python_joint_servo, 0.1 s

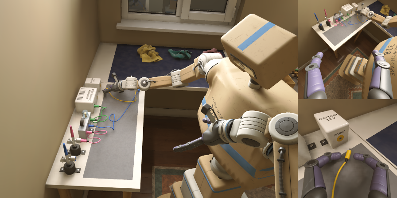R joints 5 43 -1 79 9 -50 146, 448 -694 21, 50 -66 -55, -80 -61 0, 27, tips 0 -22 130, 0 22 131. L joints 109 41 -41 142 -78 26 -114, 269 87 388, 24 -66 -71, -85 -50 18, 126, tips 0 75 146, 0 -74 147. Torso joints 483. Base. Camera 566 548 945, -24 -74 -63, -96 26 6
right.servo_j([0.089, 0.752, -0.026, 1.373, 0.160, -0.878, 2.542])
right.gripper.move(0.027)
right.move_thumb(0.000, -0.022, 0.130)
right.move_index(0.000, 0.022, 0.131)
left.servo_j([1.903, 0.714, -0.720, 2.470, -1.364, 0.454, -1.995])
left.gripper.move(0.126)
left.move_thumb(0.000, 0.075, 0.146)
left.move_index(0.000, -0.074, 0.147)
torso.move(0.483)
base.move(0.000, 0.000, 0.000)

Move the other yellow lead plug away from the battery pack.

right.servo_j([0.126, 0.732, -0.054, 1.285, 0.177, -0.814, 2.532])
